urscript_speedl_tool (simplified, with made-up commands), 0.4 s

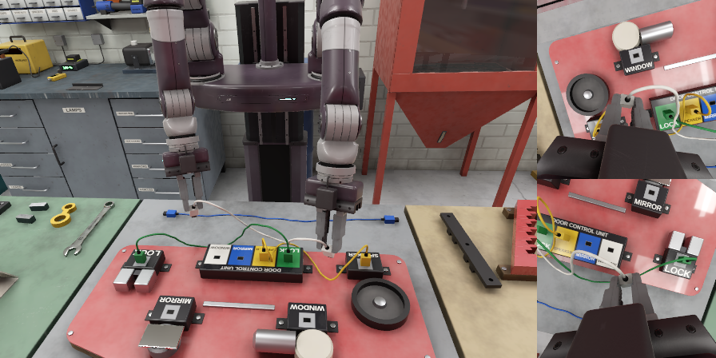R -192 450 636, 6 94 -35, -94 -6 -34, 19. L 95 450 492, -8 94 -32, -87 9 49, 19. Base. Camera 618, -2 52 85, 100 5 0

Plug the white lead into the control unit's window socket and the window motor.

right: speedl(in_tool([0.060, -0.056, 0.065, -0.17, 0.45, 0.51]), a=5)
right: rq_move(255)
left: speedl(in_tool([0.092, 0.017, 0.074, 0.12, 0.48, -0.48]), a=5)
left: rq_move(255)
set_base([0.000, 0.000, 0.000])
